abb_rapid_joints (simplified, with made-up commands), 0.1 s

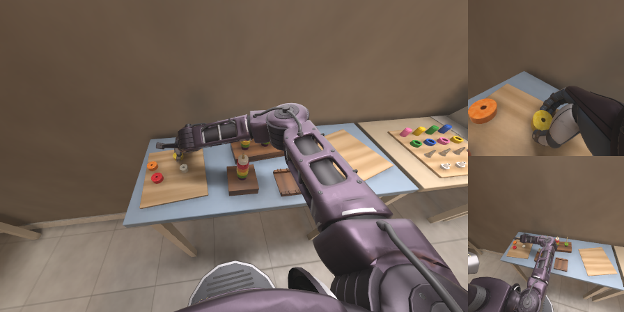R joints 88 11 -107 85 48 -49 103, 568 117 887, 0 38 -93, 100 1 0, 31, tips 13 17 104, 20 60 105, 6 61 105, -9 34 52, -18 33 47. Torso joints 635. Base. Camera 128 -17 1353, 64 -13 -76, -20 -98 0
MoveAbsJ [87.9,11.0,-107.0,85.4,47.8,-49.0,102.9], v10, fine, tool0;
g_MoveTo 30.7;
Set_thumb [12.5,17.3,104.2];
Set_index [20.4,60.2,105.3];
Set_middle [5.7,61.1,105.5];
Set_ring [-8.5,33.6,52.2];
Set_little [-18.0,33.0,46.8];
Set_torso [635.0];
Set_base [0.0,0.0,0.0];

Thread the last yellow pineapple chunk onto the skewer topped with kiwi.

MoveAbsJ [88.0,11.1,-106.9,85.6,48.0,-49.1,102.8], v10, fine, tool0;
g_MoveTo 15.8;
Set_thumb [12.8,24.1,103.0];
Set_index [20.0,56.7,104.6];
Set_middle [5.5,57.3,104.6];
Set_ring [-8.6,33.7,51.3];
Set_little [-17.9,33.4,45.9];
Set_base [-0.1,0.0,0.0];
